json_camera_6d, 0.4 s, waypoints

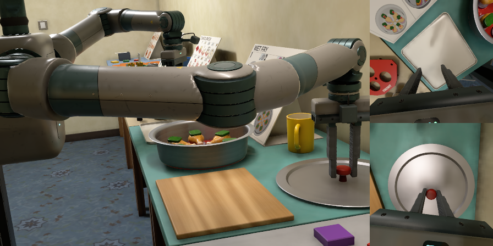R 354 108 988, 7 97 24, 100 -6 -8, 33. L -26 -92 1549, 7 97 24, -33 25 -91, 64. Base. Camera 391, -7 -97 -24
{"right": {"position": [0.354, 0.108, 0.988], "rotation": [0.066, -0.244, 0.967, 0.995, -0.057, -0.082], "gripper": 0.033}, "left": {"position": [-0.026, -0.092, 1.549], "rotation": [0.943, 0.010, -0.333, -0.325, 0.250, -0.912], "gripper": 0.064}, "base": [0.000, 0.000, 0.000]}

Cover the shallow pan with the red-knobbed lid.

{"right": {"position": [0.332, 0.016, 0.978], "rotation": [0.066, -0.245, 0.967, 0.995, -0.055, -0.082], "gripper": 0.024}, "left": {"position": [-0.026, -0.092, 1.549], "rotation": [0.943, 0.010, -0.334, -0.325, 0.251, -0.912], "gripper": 0.064}, "base": [0.000, 0.000, 0.000]}
